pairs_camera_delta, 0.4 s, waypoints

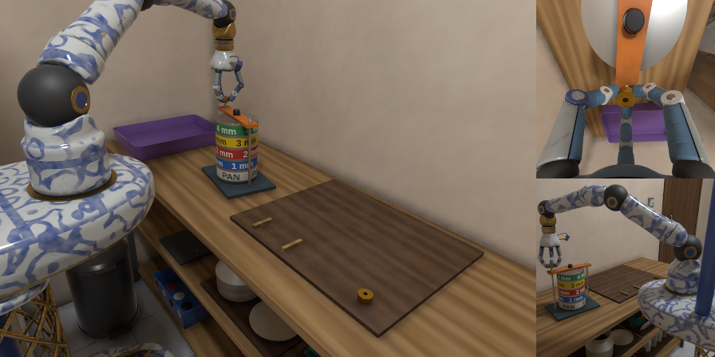R -140 -266 1212, -3 90 44, -100 0 -7, 23, tips 0 -19 145, 16 10 145, -18 12 146. Base. Camera 553, 3 -90 -43

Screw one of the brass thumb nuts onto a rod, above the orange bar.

position x=+0 y=+9 z=+4 grip=-15 thumb thumb_x=+0 thumb_y=+16 thumb_z=-8 index index_x=-22 index_y=-8 index_z=-12 middle middle_x=+24 middle_y=-15 middle_z=-15 | base forward=+0 left=+0 turn_left=+0.0
